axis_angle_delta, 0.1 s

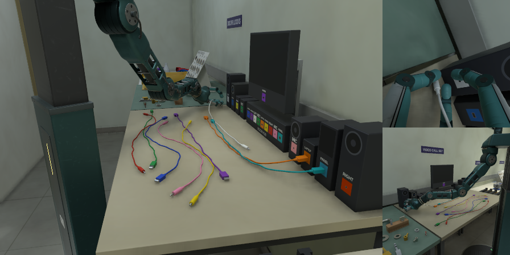R 731 236 888, 92 -18 -34, 0 -89 47, 22, tips 0 -19 152, 16 9 153, -17 10 153. Base. Camera -306 -849 1210, 58 75 -30, 79 -62 -3

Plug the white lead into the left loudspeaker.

position: 0.1 0.0 -0.1; rotation: 0.10 0.96 0.27 1.9; gripper: 2.1; thumb: 0.0 0.0 0.0; index: 0.0 0.0 0.0; middle: 0.1 -0.1 -0.1
base: 0.0 0.0 0.0
